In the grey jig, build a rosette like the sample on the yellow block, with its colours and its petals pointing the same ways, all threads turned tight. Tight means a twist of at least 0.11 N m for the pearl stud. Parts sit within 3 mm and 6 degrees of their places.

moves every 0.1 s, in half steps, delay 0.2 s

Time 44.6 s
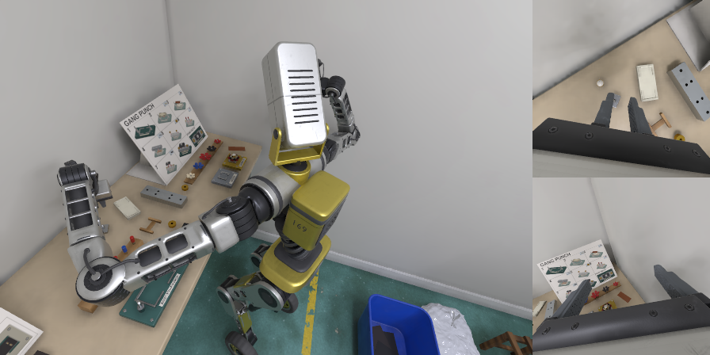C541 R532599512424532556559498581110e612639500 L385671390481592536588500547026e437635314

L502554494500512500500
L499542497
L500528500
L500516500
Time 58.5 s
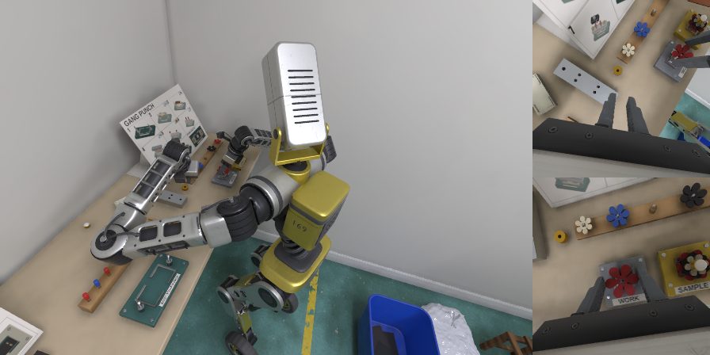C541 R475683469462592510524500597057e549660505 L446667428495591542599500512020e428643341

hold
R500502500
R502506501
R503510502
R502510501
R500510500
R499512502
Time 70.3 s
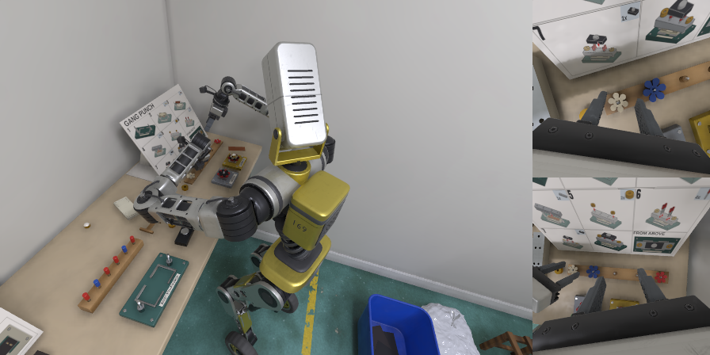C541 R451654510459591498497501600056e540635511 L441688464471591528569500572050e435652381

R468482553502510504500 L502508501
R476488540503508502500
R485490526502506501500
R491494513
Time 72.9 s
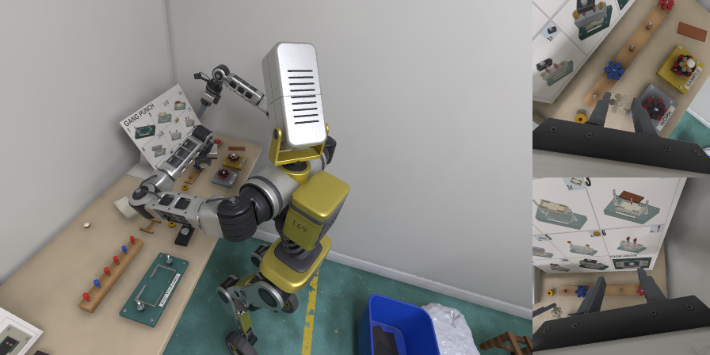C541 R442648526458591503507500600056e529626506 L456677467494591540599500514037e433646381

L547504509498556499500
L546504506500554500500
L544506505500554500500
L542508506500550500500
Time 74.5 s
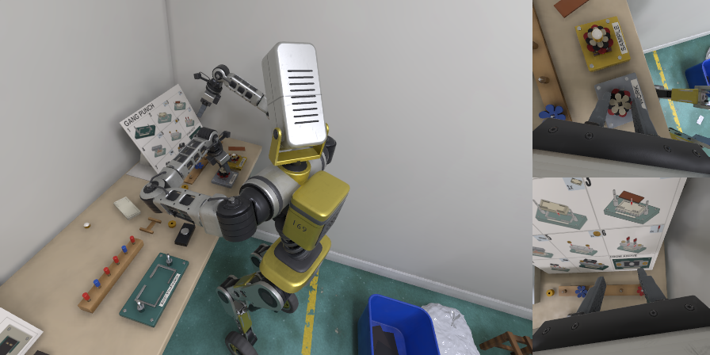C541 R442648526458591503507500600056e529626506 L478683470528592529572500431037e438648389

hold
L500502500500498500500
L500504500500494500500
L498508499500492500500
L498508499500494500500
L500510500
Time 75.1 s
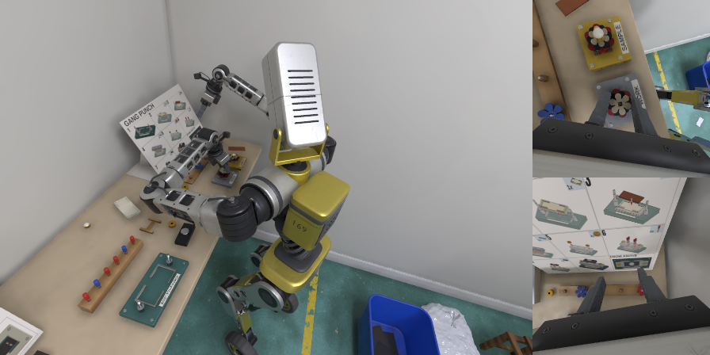C541 R442648526458591503507500600056e529626506 L478684470527591530574500433037e438649389

L500510500
L500508500
L500508500
L500508500
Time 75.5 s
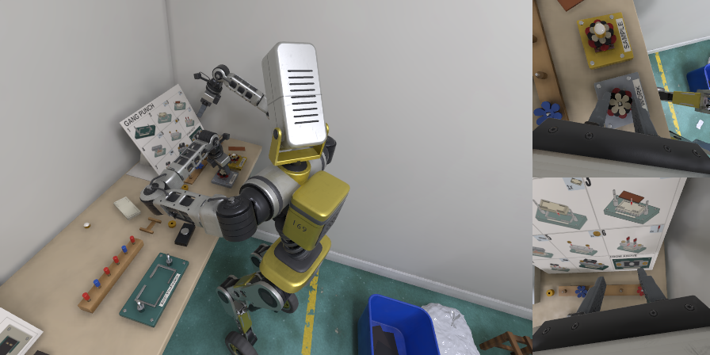C541 R442648526458591503507500600056e529626506 L478686470527592530575500434037e438650388

hold
hold
L500502500500500500510
L500502500500500500509
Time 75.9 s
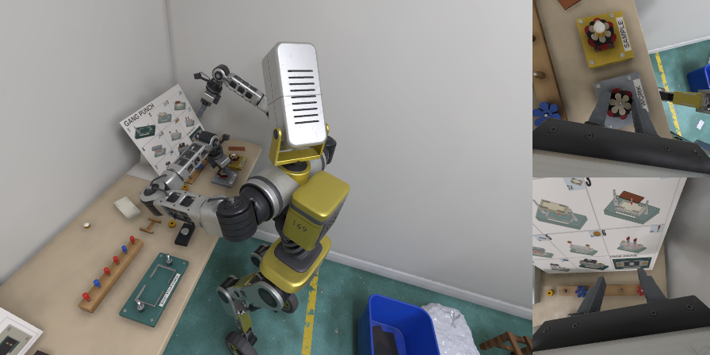C541 R442648526458591503507500600056e529626506 L478687470527591531575500434037e438650388

hold
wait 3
L500480500
L498460499500498500497
L493444496500496500500
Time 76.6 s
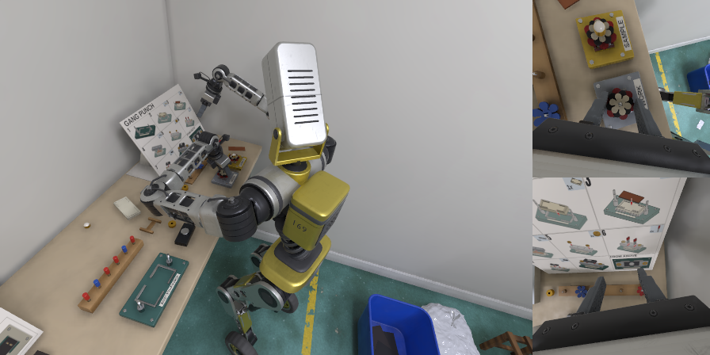C541 R442648526458591503507500600056e529626506 L478687470527591530575500434046e438650388

L485440490500492500500
L473448482500488500500
L461460472500482500500
L444474461500472500500
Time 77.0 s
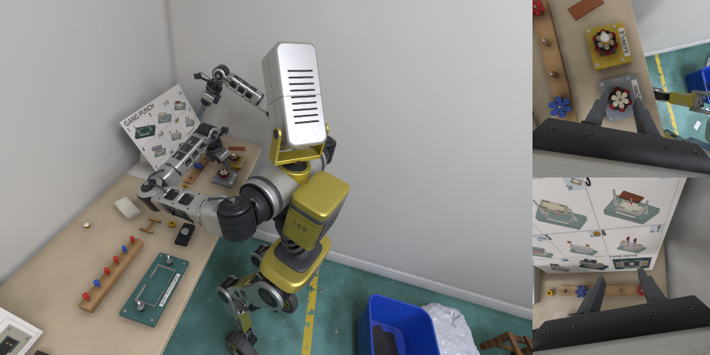C541 R442648526458591503507500600056e529626506 L476676469526591532577500437043e436645388

L429486451500466500497
L419494445500462500500
L414500441500458500500
L411502439500458500500
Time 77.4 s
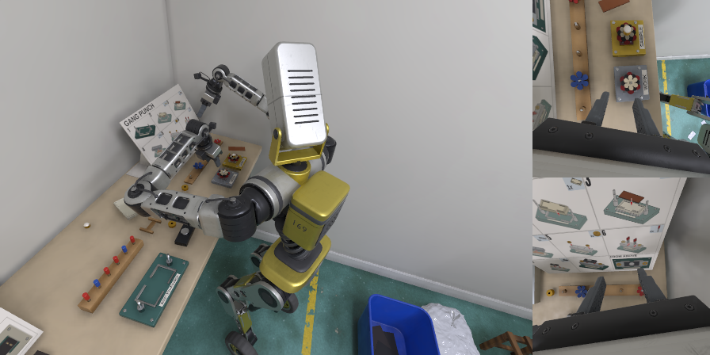C541 R442648526458591503507500600056e529626506 L465670461519591536588501453040e431643377

L412502437500458500500
L412500437500458500500
L412500437500458500496
L410500436500456500500
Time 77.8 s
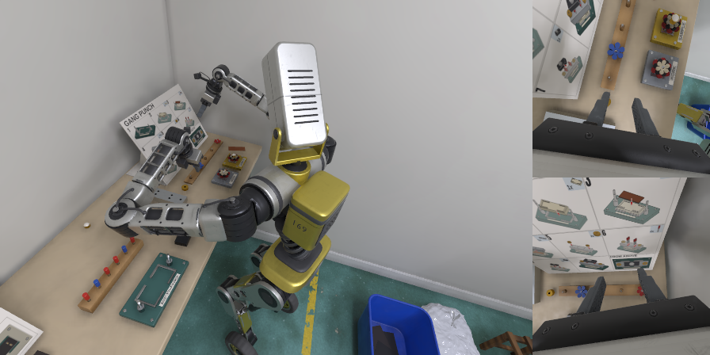C541 R442648526458591503507500600056e529626506 L443670446505591541599500487040e427642354

L410500436500456500500
L410500436500458500500
L411502435498458499500
L411500435500458500500
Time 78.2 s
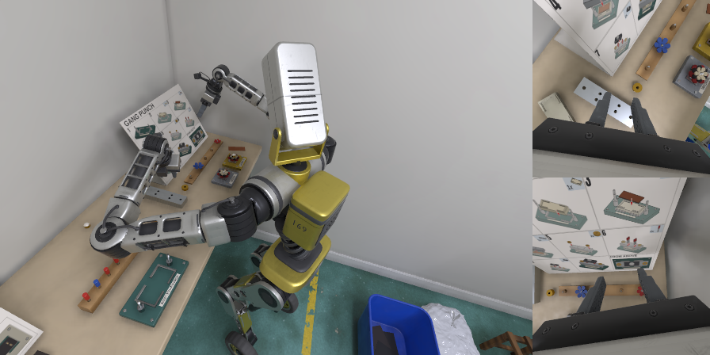C541 R442648526458591503507500600056e529626506 L426670434493591541599500516036e427641342

L411500435499458502500
L411500435499458502500
L411500435500456500500
L412500433500456500500
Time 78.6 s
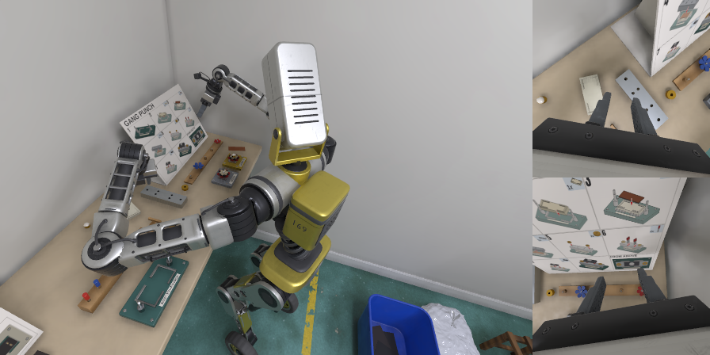C541 R442648526458591503507500600056e529626506 L406670419481591537589500546036e430639331

L414500434500458500500
L417504436500460500500
L421508439499462502500
L433518449499466502500
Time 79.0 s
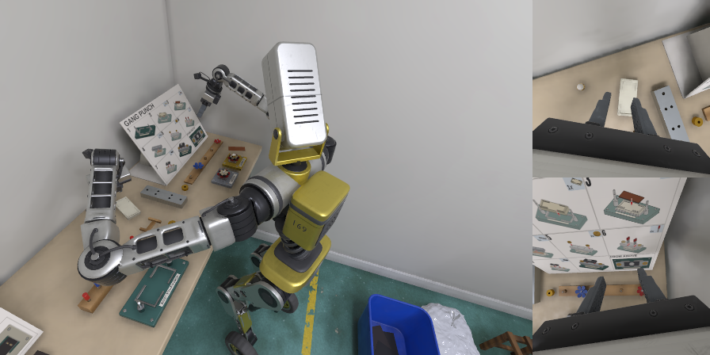C541 R442648526458591503507500600056e529626506 L387670405470591529569500572036e432637325

L445530459500472500500
L460546469500480500500
L474556478499486502500
L484558487501492503500
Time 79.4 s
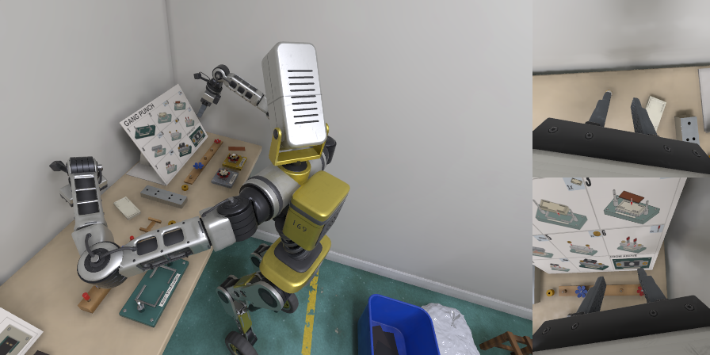C541 R442648526458591503507500600056e529626506 L372674393464591520548500587036e432637324

L492554495
L497542498500498500500
L500528500
L502516501
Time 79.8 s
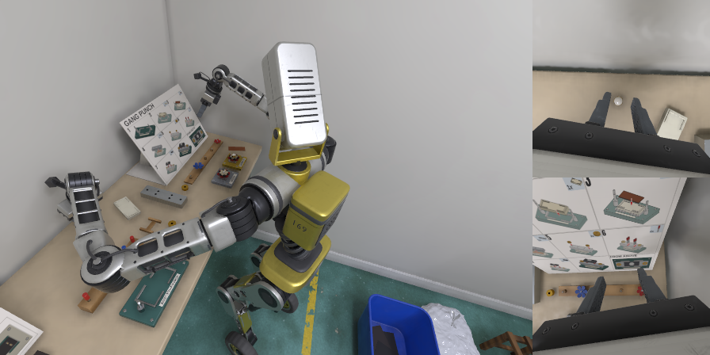C541 R442648526458591503507500600056e529626506 L368686390462591518542500591036e433641324

L500508500
hold
hold
hold
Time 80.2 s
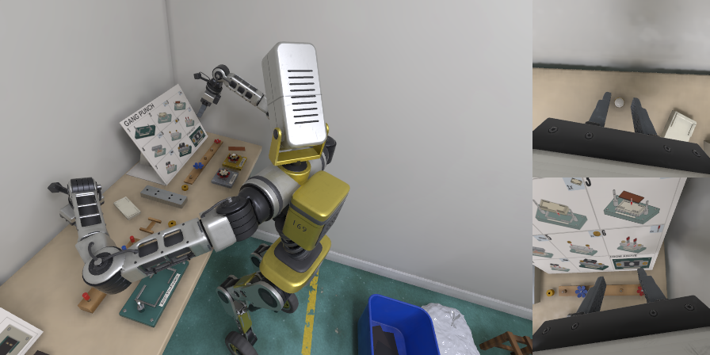C541 R442648526458591503507500600056e529626506 L368690390462591517542500591036e433642324

L503512499500498500500
L503522499500496500500
L503524499500496500500
L501520498
L501512498
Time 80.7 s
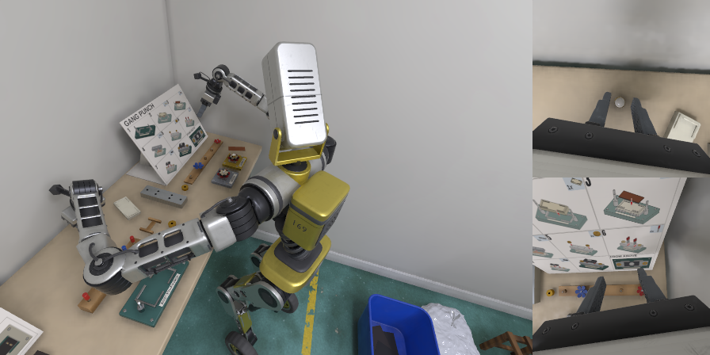C541 R442648526458591503507500600056e529626506 L368693390462591517540500591036e434643324

L500504500
hold
hold
L500500500500500500478
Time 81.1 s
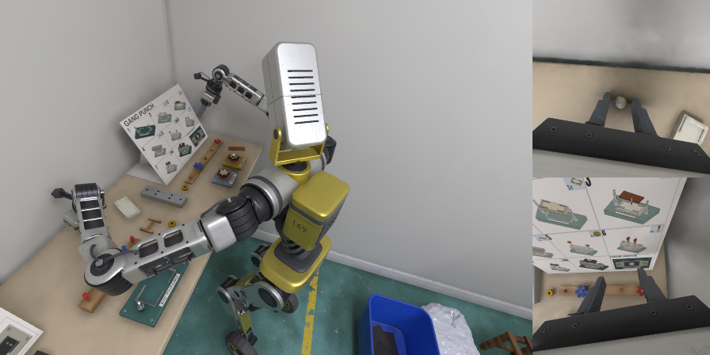C541 R442648526458591503507500600056e529626506 L368695390462591516539500592036e434643324

hold
hold
hold
L500496500
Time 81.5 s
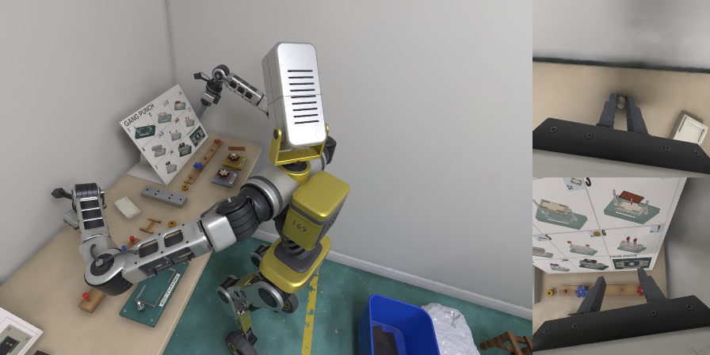C541 R442648526458591503507500600056e529626506 L368695390462591516539500592018e434643324

L500478500500500500494
L500456500
L500434500
L503418502
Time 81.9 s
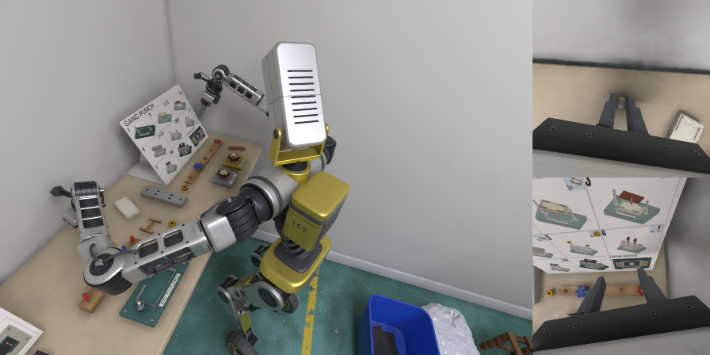C541 R441648526458591503507500600056e529626506 L368692390462591516539500592018e434643324

L512420508500502500500
L521434516500504500500
L531450525500508500500
L545466534500510500500
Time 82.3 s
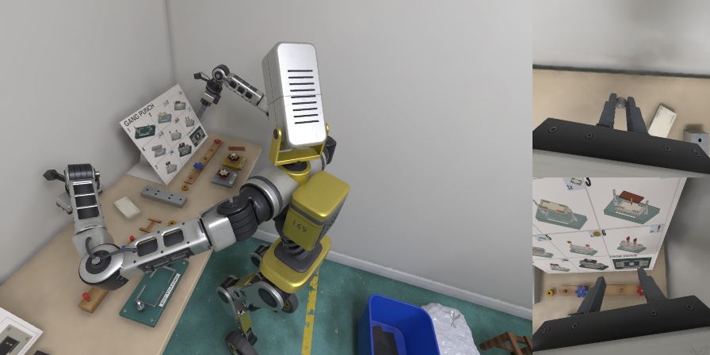C541 R442648526458591503507500600056e529626506 L370676391462591517540500591018e433639324

L561480545500512500500
L574492555500514500500
L581498563500518500500
L585500563499518497500
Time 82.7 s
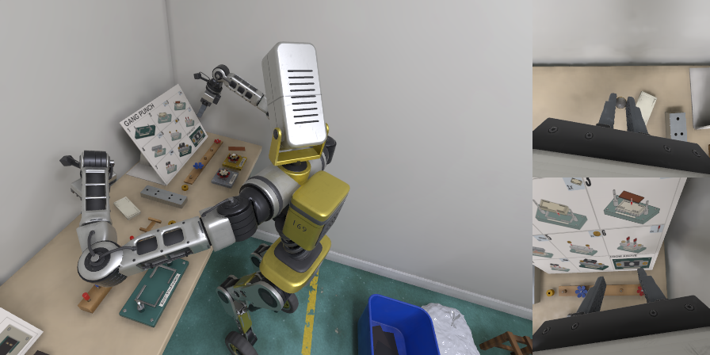C541 R442648526458591503507500600056e529626506 L384669401463591521549500587018e432637326

L587500564499518497500
L586500566500518500500e488502537
L586500566500518500500e488506544
L587500564500518500500e489512553
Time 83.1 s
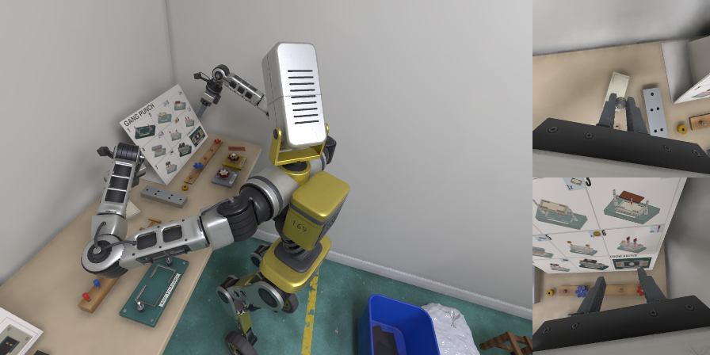C541 R442648526458591503507500600056e529626506 L400669413466591524559500581018e430639331

L587500564501518498500e490512558
L586500566501518498500
L586500566500518500500
L587500564500520500500
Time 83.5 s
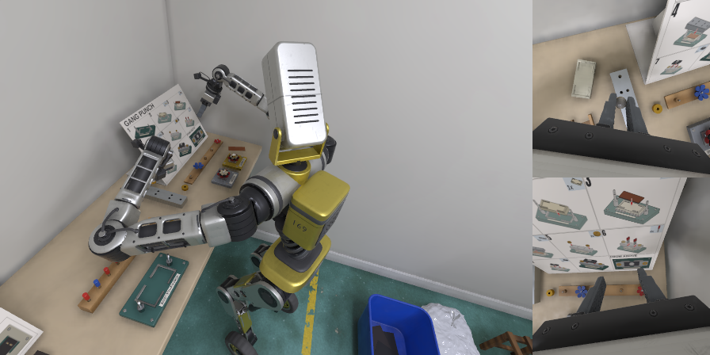C541 R442648526458591503507500600056e529626506 L419669428470591529570500572018e428641342

L587500564500520500500
L587500564500518500500
L587500564501518498500
L587500564501518498500
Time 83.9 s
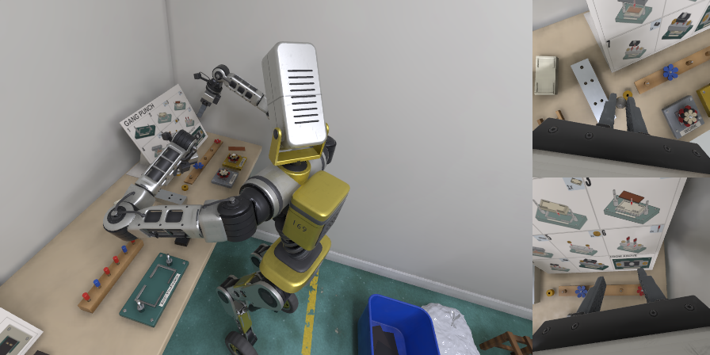C541 R442648526458591503507500600056e529626506 L438669442474591533579501561018e427643359

L587500564500518500500
L587500564500518500500
L582504561501518498500
L576512555503516499500
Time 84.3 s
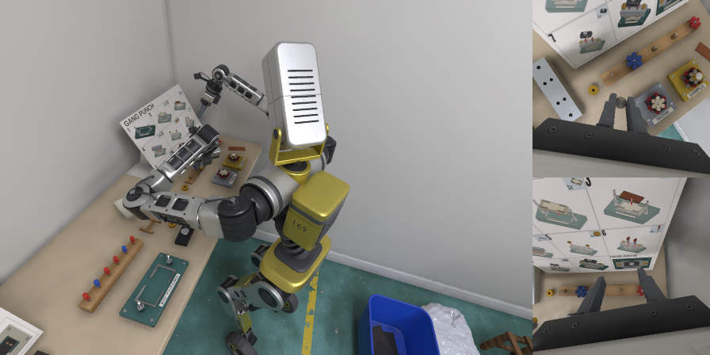C541 R442648526458591503507500600056e529626506 L457669456479591536587501550018e431644378

L563522546502514501500
L549534535500510500500
L531542522501506498500
L517544514501504498500
